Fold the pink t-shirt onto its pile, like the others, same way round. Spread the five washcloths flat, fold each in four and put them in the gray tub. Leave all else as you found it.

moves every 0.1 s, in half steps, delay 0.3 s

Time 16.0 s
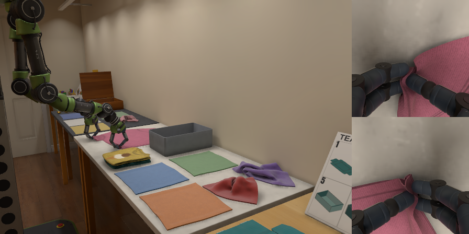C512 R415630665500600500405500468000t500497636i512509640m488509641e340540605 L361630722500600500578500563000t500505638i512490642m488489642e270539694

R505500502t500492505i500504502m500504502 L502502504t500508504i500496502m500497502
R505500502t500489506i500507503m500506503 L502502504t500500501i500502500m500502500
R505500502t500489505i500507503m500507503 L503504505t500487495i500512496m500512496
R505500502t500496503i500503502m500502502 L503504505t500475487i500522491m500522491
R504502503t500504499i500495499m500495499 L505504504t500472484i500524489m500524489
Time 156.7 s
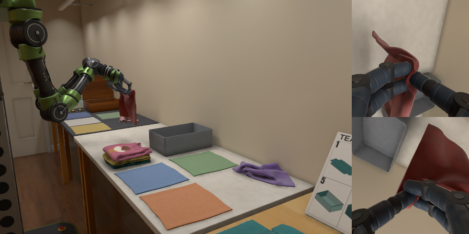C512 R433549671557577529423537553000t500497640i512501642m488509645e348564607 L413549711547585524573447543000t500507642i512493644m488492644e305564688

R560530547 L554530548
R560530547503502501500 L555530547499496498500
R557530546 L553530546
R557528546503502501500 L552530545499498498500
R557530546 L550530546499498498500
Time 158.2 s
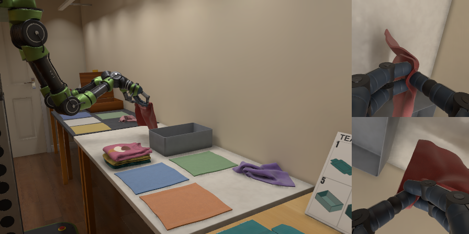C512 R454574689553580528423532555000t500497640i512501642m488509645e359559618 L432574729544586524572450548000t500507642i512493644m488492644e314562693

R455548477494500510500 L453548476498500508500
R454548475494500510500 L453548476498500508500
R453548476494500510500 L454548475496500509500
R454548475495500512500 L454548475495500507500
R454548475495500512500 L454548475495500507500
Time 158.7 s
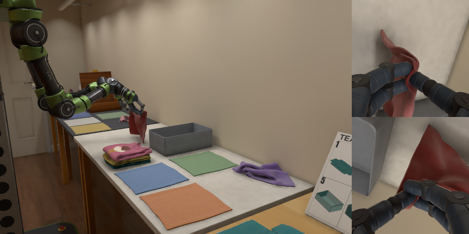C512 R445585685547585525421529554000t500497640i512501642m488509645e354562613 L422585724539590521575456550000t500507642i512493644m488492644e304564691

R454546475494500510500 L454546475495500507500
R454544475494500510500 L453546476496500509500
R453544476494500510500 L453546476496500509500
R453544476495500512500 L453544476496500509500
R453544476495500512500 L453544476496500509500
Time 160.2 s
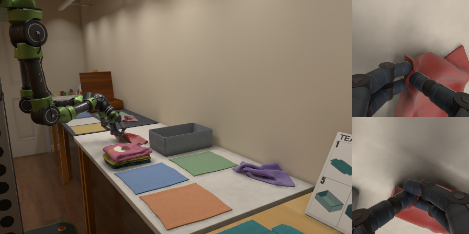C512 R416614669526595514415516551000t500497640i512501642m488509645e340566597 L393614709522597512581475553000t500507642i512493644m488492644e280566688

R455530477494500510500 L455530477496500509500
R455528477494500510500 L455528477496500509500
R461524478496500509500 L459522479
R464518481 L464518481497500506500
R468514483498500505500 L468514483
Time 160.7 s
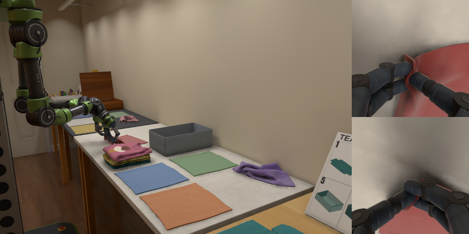C512 R406621664520598510414512550000t500497640i512501642m488509645e337566592 L383621704516598509582482554000t500507642i512493644m488492644e274565688

R471512484498500505500 L471512484497500506500
R472512486497500506500 L471512484
R471512484 L471512484497500506500
R470512482496500505500 L469512485
R471510484498500505500 L472510486498500505500
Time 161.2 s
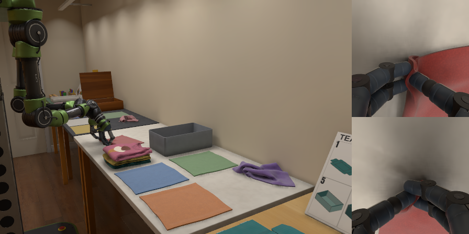C512 R399624660515598508414509550000t500497640i512501642m488509645e335566588 L376625700512599507583486554000t500507642i512492644m488492644e269565688

R480506488 L480508488
R490504494499500503500
L495500498498500501500
hold
hold
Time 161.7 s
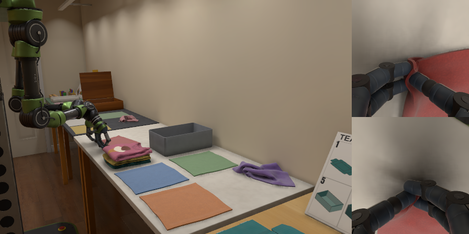C512 R395627657512599507414507550000t500497640i512501642m488509645e334566585 L372627697509599506583489554000t500507642i512492644m488492644e266564689

R497498499 L499500498
hold
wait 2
R496492497497500504500 L500492500494500510500
R493486495493500508500 L503484501489498522500
R490480494489500513500 L505478502486498528500
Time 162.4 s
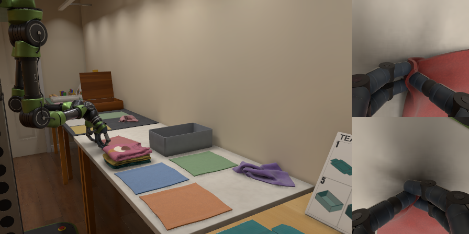C512 R394627657512599506414507550000t500497640i512501642m488509645e334566586 L372627697509599505583490555000t500507642i512492644m488492644e266564689

R490480494488500516500 L505476502485498531500
R490480494488500516500 L503476501483498532500
R490480494490500515500 L504476503483498532500
R490478494489500513500 L503476501483498532500
R490478494489500513500 L503476501484498534500
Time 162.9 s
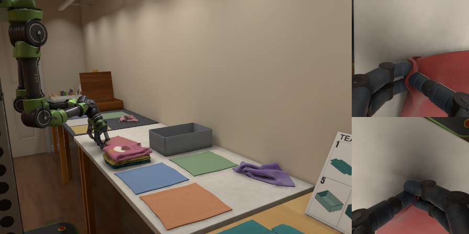C512 R393623656503600500413503550000t500497640i512501642m488509645e336566589 L372623698490599495582511556000t500506641i512492644m488492644e277566688

R490478494488500516500 L503476501484498534500
R492482493487500514500 L505480502483498532500
R495492496487500509500 L509490504486500528500
R496502497487500505500 L512502505487500523500
R499510498485500501500 L515510506490500519500
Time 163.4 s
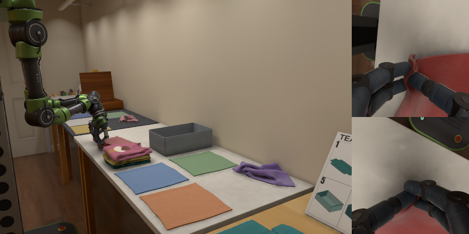C512 R391619655493599491413498550000t500498640i512501642m488509645e338566593 L372618698467593483576537554000t500506641i512492645m488492644e292566689

R500514500487500500500 L515514506491500516500
R502514499487500500500 L515516508491500516500
R502516499488500500500 L515516506492500515500
R503514501492500498500 L514516504496500509500
R503516501495500496500 L512516505500500500500
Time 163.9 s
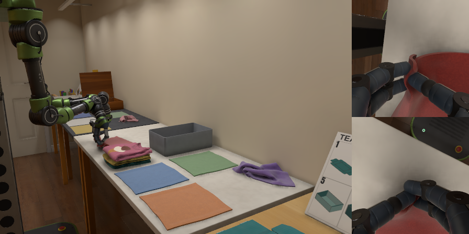C512 R391621655491598481413501550000t500498640i512501642m488509645e340566597 L375620699453585475569552550000t500506641i512492645m488492645e304564691

R504516500500500496500 L509516504503500494500
R504516500502500495500 L509516504506500490500
R504516500503498494500 L508516502506500490500
R504516500 L510516501504500491500
R504512500503500496500
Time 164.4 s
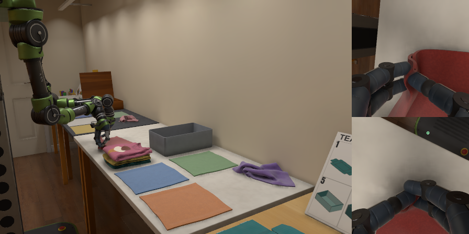C512 R392624655493597478413505549000t500498640i512501642m488509645e341566599 L378624700452584475568554550000t500506641i512492645m488492645e307563691

R503506501501500497500 L503506501
hold
L498500501502500499500
hold
hold
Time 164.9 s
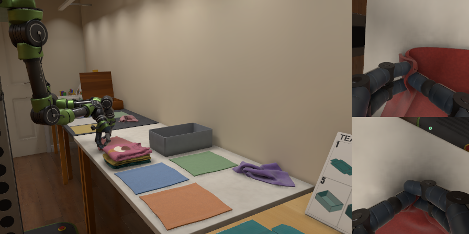C512 R393627655496598479413506549000t500498640i512501642m488509645e341566599 L380626700455586476570550551000t500506641i512492645m488492645e307564691

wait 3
R499500498
hold
hold
R498496496 L490496494501500497500
R497494495 L482492492502500495500
R494490494 L474490487503500494500
R494488494 L474488487503500494500
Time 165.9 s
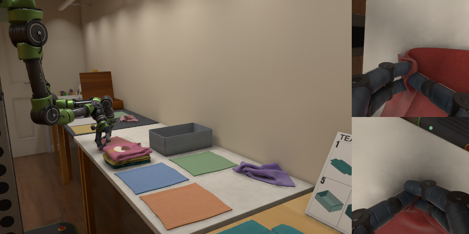C512 R393627655496598479413506549000t500498640i512501642m488509645e341566599 L380626700456587477570549551000t500506641i512492645m488492645e306564691

R493488495 L472490486503500494500
R494490494 L474490487503500494500
R495490496 L472492486503500494500
R495490496t500517490i500488494m500479490 L474490487503500494500t500479487i500519490m500519490
R496492497t500513493i500492496m500483492 L481492490503500494500t500480489i500518491m500518491
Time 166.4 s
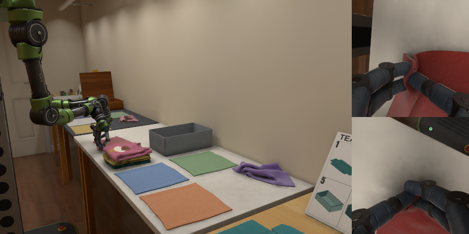C512 R392625654496598479413507549000t500498640i512501642m488509645e340566597 L375625698460589479572545552000t500506641i512492645m488492645e298565690

R496494497502500499500t500511495i500494497m500485494 L488494495503500494500t500483490i500516492m500516492
R496496497t500506498i500498499m500489496 L494498497503500494500t500488494i500511495m500512495
Rt500495502i500506502m500498499 L496498497503500494500t500490496i500509496m500509496
R498498496502500499500t500488504i500512503m500505500 L496498497503500494500t500495499i500506498m500506498
R498498496504500498500t500486505i500511503m500506501 L496498497505500493500t500504502i500498500m500498500
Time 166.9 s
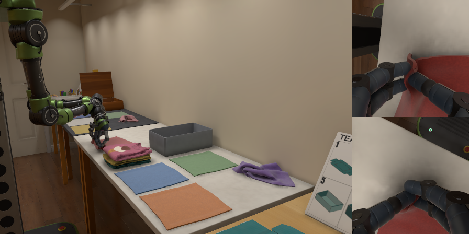C512 R391623654496598480413506549000t500497640i512502643m488509646e340566596 L371623696465592481575540553000t500506641i512492645m488492645e292566689

Rt500485504i500511502m500508501 L496498497505500493500t500511503i500493501m500493501
Rt500492502i500507501 L494498497505500493500t500511503i500493501m500493501
R497498499503500501500i500506500m500505500 L495498498503500494500t500512503i500491501m500491501
R498496496t500498500i500504500m500503500 L494498497502500492500t500506502m500495501
R498496492504500500500 L490498494504500491500t500504500m500496500
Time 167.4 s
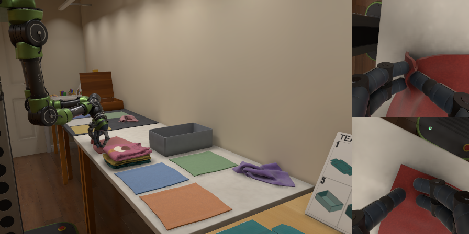C512 R391623653497598482413506549016t500482646i512515646m488516647e339566595 L371623696469594484576534555007t500512644i512488646m488487646e288566688

R495494487506498499500i500502500m500502500 L481496490504500491500i500497500
R493494483506496499500t500499500 L477496487506500490500m500498500
R494494481506496499500t500498500i500502500m500502500 L474496485506500490500t500502500i500498500m500498500
R495492482 L474496485506500490500
R494494481506498499500i500502500m500502500 L474496487506500490500t500502500m500498500
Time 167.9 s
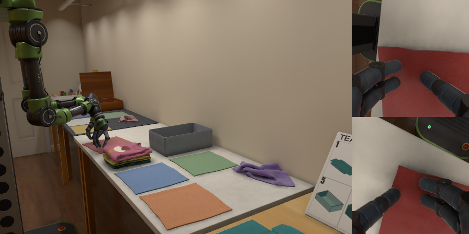C512 R391622652497599484413505549024t500479646i512520646m488520647e337566592 L369623695475596487578528555023t500521645i512480647m488480646e282566688

R495494482506496499500m500501500 L474496487505500488500i500499500
R494494481506496499500t500499500i500502500m500502500 L474496487505500488500t500502500i500498500m500498500
R494492481506496499500m500501500 L474496485506500490500t500501500m500499500
R495490482506496499500t500497500i500503500m500503500 L474492487506500490500t500502500i500497500m500498500
R497478486506492499500i500502500m500502500 L478478494505500488500t500502500m500498500
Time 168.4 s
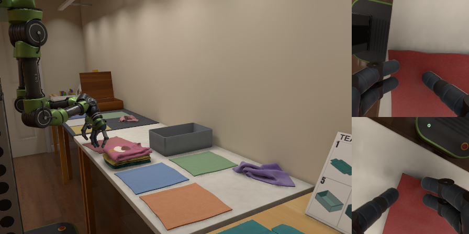C512 R390621648498599489412503547028t500477646i512522646m488522647e334566586 L364622692483598491580519557028t500523645i512478647m488478647e272565688

R498462492508486498500t500496500i500503500m500503500 L486460503505500488500t500503500i500497500m500497500
R498450496508482498500 L489448508507500487500
R496448497509480500500t500497500i500503500m500503500 L490442510507500487500t500503500i500497500m500496500
R499446498509480500500 L490442510508500486500m500497500
R499450498511482499500 L491444509507500487500t500502500
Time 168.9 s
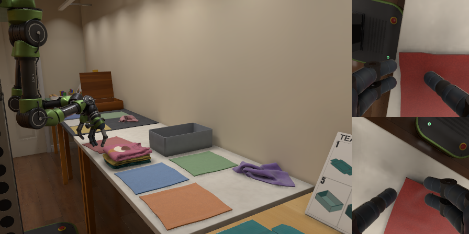C512 R389617646499600494409502541035t500473646i512525646m488525647e331566581 L360617691491599495581510557034t500526645i512475647m488475647e264564690

R499464498 L495462507
R497482499504494498500 L497480504503500496500
R499494498 L498494501
hold
hold
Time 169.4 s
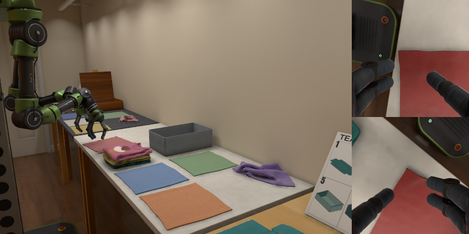C512 R389607646500600500405500530039t500471646i512528647m488528647e329565578 L358607693500600500582501557039t500529645i512472647m488472647e259562690

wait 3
L500500500
hold
hold
L499500498
hold
hold
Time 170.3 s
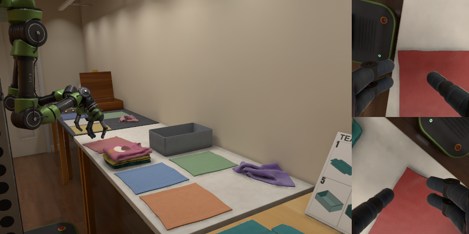C512 R389607646500600500404500529039t500471646i512528647m488528647e329565577 L358607693500600500582500557040t500529645i512472647m488472647e259563690

R518482520505506497500 L521482518501498497500
R538464541511512492500 L543464538502496495500i500499500
R554452557514518488500 L561450553502494492500
R558448560516518487500 L567448557504492491500
R559448561516518487500 L567448557504492491500
R558448560517518486500 L566448555505494493500t500501500m500499500
R558448560516520484500 L566446555505494493500
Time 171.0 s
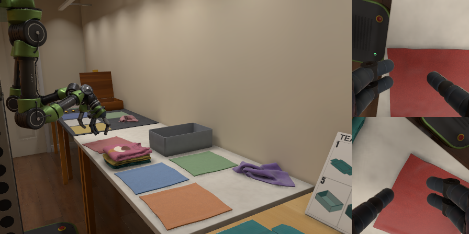C512 R396601653505600506407503536039t500471646i512528647m488528647e334566585 L366601699503600501580497559040t500529645i512472647m488472647e267564688

R558446560516520484500 L566446555505494493500i500499500
R558446560515520485500 L565446556504492491500t500501500m500499500
R558446560516518487500 L565446556504492491500
R558448560516518487500 L565446556504494491500
R556448561517518486500 L566446555505494493500t500501500i500499500
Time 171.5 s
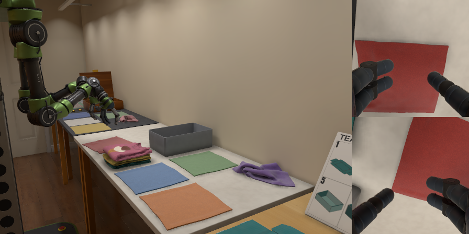C512 R409590666517597516413507549039t500471646i512528647m488528647e342566598 L381590712508600504577491563041t500530645i512471647m488471647e284566688

R556448561516518484500 L566446555505494493500
R553450555515518485500 L561450553503494494500
R537464539510512490500 L542464536502496495500
hold
hold
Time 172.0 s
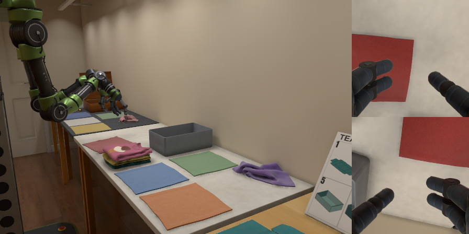C512 R422579680529593524422509562039t500471646i512528647m488528647e350563611 L395579724513599507573485567043t500531645i512470647m488471647e301565692

hold
hold
L499498498
B500499500
B500495500
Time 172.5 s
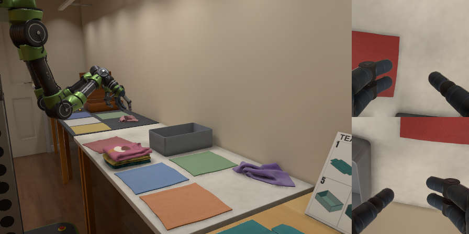C512 R426575683534591526425509565039t500471646i512528647m488528647e351562614 L399575728515599508572484567043t500531645i512470647m488471647e304564693

B501490500
R500498496 B501484500
B501478500
B502473500
B502468500
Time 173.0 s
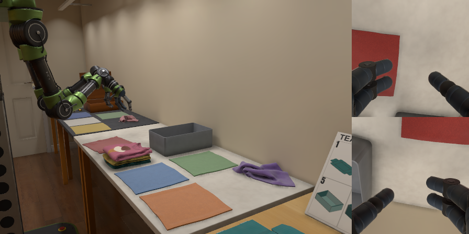C512 R427575682534591526425510565039t500471646i512528647m488528647e353562610 L401575726515599508572484568043t500531645i512470647m488471647e307564689

B502463500
B502459500
B503455500
B503450500
B504446500
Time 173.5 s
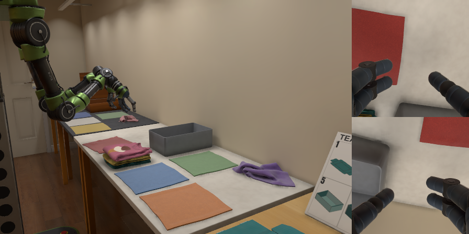C512 R436575667534591526425509565039t500471646i512528647m488528647e363562595 L410575711515599508572484567043t500531645i512470647m488471647e316564674

B504442500
B504439500
B503436500
B504433500
B504431500
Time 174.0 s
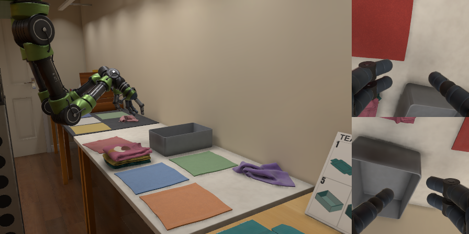C512 R451575642534591526425509565039t500471646i512528647m488528647e378562570 L425575687515599508572484567043t500531645i512470647m488471647e332564648

B504429500
B504428500
B505427500
B505426499
B505426500
